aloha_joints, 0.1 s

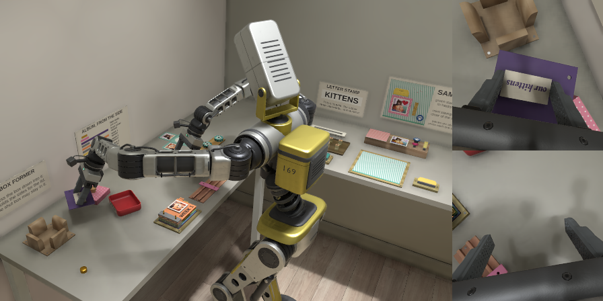R joints 95 28 -109 104 -98 44 16, 453 13 102, 22 45 -87, 90 -43 1, 99. L joints 95 46 -111 73 -112 74 95, 579 420 102, 24 44 -87, 88 -47 0, 64. Torso joints 394. Base. Camera -529 1112 1007, 49 -71 -50, -81 -58 3
[1.655, 0.811, -1.942, 1.267, -1.961, 1.296, 1.652, 0.58, 1.664, 0.481, -1.898, 1.824, -1.710, 0.767, 0.279, 0.90, 0.394, 0.000, 0.000, 0.000]

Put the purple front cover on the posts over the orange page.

[1.670, 0.876, -1.947, 1.392, -1.996, 1.245, 1.574, 0.56, 1.664, 0.481, -1.898, 1.824, -1.710, 0.768, 0.280, 0.90, 0.394, 0.000, 0.000, 0.000]
